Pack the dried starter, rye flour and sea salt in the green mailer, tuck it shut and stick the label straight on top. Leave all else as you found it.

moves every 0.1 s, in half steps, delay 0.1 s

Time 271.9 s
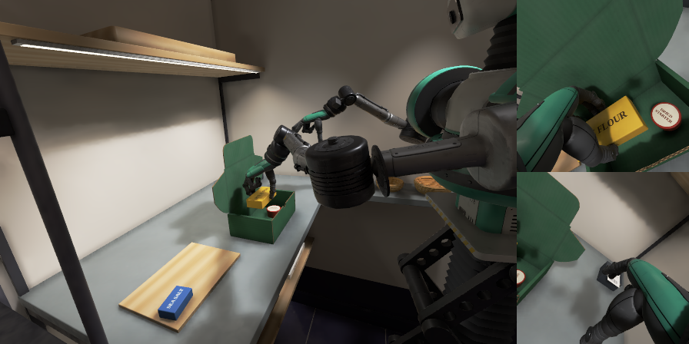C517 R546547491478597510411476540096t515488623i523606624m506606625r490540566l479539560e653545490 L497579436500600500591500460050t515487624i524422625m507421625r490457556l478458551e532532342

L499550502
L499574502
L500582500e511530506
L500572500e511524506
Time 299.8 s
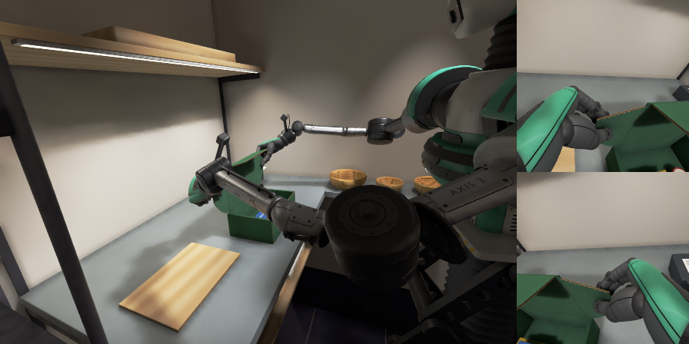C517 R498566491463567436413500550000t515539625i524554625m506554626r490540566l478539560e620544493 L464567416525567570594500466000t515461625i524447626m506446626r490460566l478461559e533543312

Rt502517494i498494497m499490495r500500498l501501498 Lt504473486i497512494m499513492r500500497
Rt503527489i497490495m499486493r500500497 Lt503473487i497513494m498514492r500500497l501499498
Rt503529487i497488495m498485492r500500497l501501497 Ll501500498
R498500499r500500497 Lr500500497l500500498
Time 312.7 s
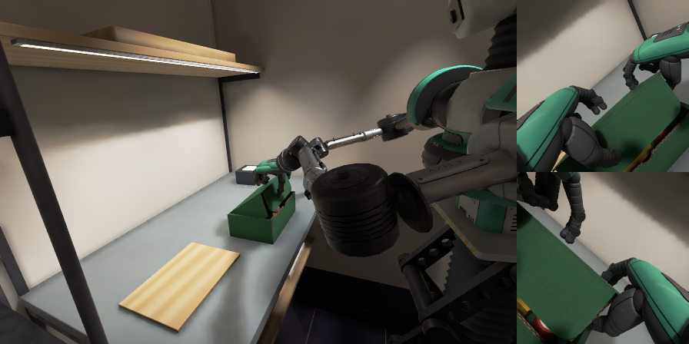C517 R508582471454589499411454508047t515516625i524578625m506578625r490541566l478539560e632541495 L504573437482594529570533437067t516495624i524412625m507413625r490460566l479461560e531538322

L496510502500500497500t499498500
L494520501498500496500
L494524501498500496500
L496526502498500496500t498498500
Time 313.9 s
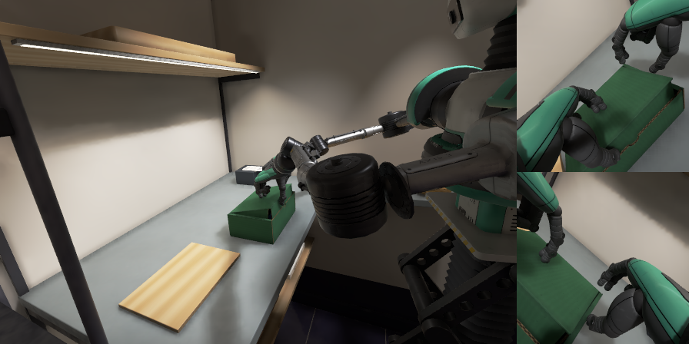C517 R509579475454589499411455508049t517515624i523578625m506578625r490541566l478539560e634539496 L506582436501600510575506434067t514493625i523413625m507409625r490460566l479461560e530536328

R511494583504512511500 L506512499478500486500t501498500i500502500m499502500
R510498597505514514500 L506512499486500489500t501493499i500504500m500504499r500500498l500500498
R508500603505516516500t499501500 L504514498492500491500t501486499i500507500m500507499r500500497l501500497
R509502606505518516500 L501516498494500491500t500504499i500498500m500503500r500500501l501500500
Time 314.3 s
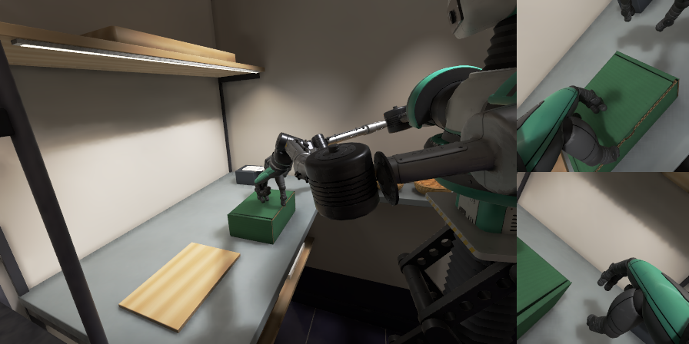C517 R511578494447585506417447514049t516515624i523578625m506578625r490541566l478539560e639534497 L507585435509600496575491435059t515488625i523416625m506411625r490460565l479461559e531533336

R507502605506516515500 L500512500r500500502l500500501
R507502605508516516500e511532488 Lt500510500
R507502605508516516500e508546483 Li500497500m500499502
R507502605506518515500 Li501497500
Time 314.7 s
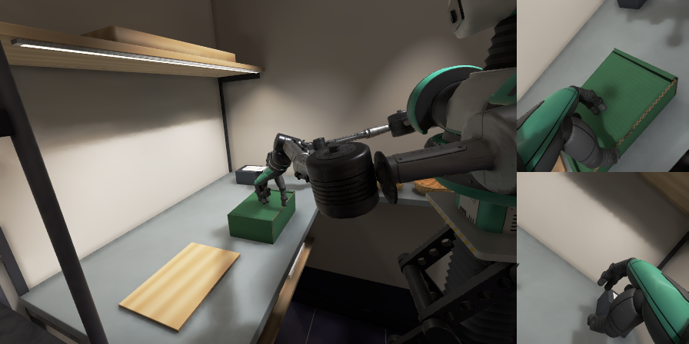C517 R513578517439577517426436521048t515515624i523578625m506578625r490541566l478539560e642538495 L507585435512599495575488435064t515493624i523414625m506414624r490460566l479461559e531533337

R508502603506518515500
R506500599506516515500 Lm501498502
R505502584506512512500 Li500501500
R502500561504510511500 Lm501497502
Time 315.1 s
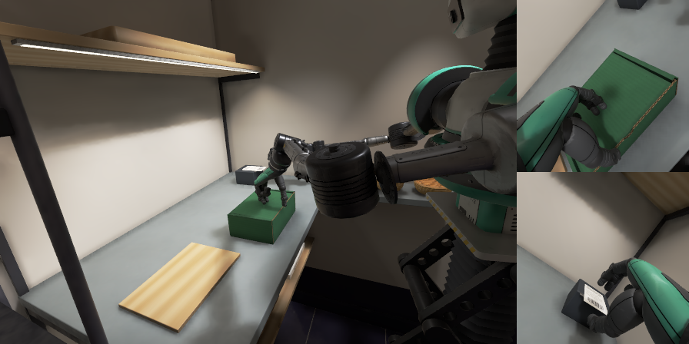C517 R515578539433570527436428526048t515515624i523578625m506578625r490541566l478539560e641550491 L507585435511599495575488435065t515493624i524412625m506414625r490460566l479461559e531533337

R499500534
R499502512
Lm501496501
R500500500500502500500
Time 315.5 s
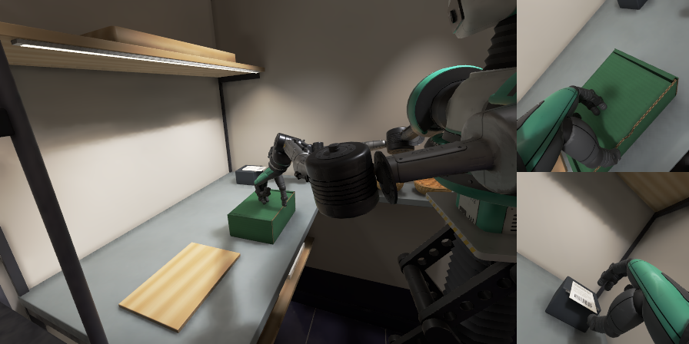C517 R515578546432567530439426527048t515515624i523578625m506578625r490541566l478539560e637554489 L507585435511599495575488435065t515494624i524413625m506414625r490460566l479461559e531533337

Lm501495501
L501510498
hold
Lm501495502
hold
R496502502
hold
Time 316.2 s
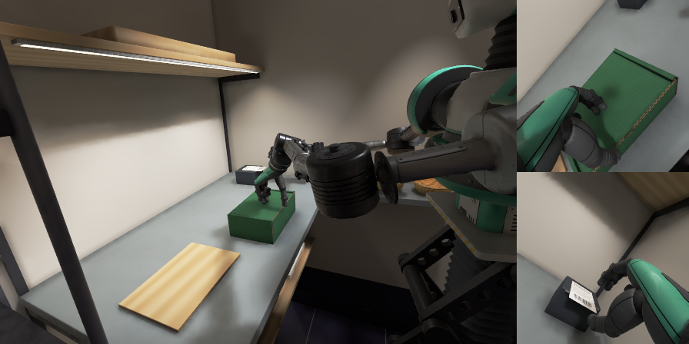C517 R515578546432567531439426528048t515515624i523578625m506578625r490541566l478539560e637555488 L507585435511599495575488435065t515494624i524413625m506413625r490460566l479461559e531533337

hold
Lm501494501
hold
R494508505t500505500i500496500m500495500 L500504500
R478526516502500501500t500510500i500490500m500490500 L500486500m500494501
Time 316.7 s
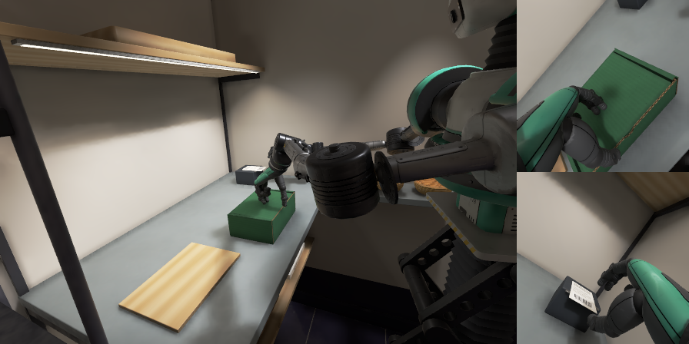C517 R515578546432567531439426528048t515515624i523578625m506578625r490541566l478539560e637555488 L507585435511599495575488435065t515494624i524413625m507413625r490460566l479461559e531533337

R462544524502500504500t500505500i500498500m500498500 L499468502
R453552527504500505500t499500500i500499500m500499500 L499458502m500501500
R452544524t500503500i500496500m500496500 L500464500m500504499
R457526518t500507499i500495500m500495499 L500480500
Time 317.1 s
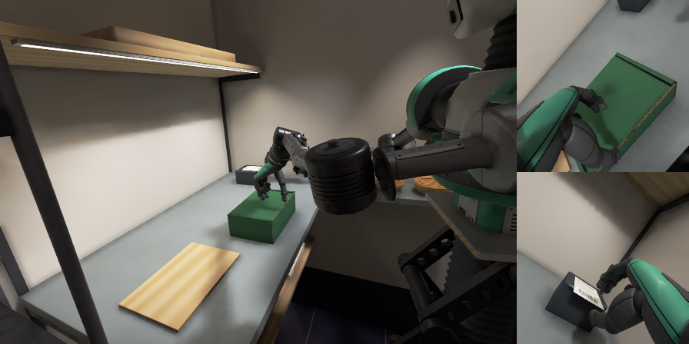C517 R508586551431565532441424527037t515522625i523574625m506573625r490541566l478539560e625561484 L507580435512599494575487435068t515493624i524413625m507408626r490460566l479461559e531531337

R464510515t500501500i500499500m500499500 Lm499503499
R466502515t500501500i500499500m500499500
R470498513t501510498i500494499m500494499r500500499l501500499 Lm500501500
Rt500501500i500499500m500499500r500499500l501500500
